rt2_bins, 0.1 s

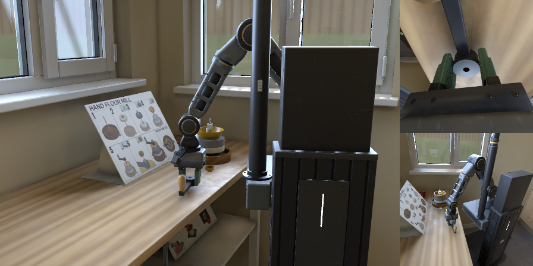R 33 384 808, 0 0 -100, 12 99 0, 38. Base. Camera -1286 192 1274, 97 12 -22, 12 -99 0

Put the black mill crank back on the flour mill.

0 134 127 143 128 128 127 179 128 128 128
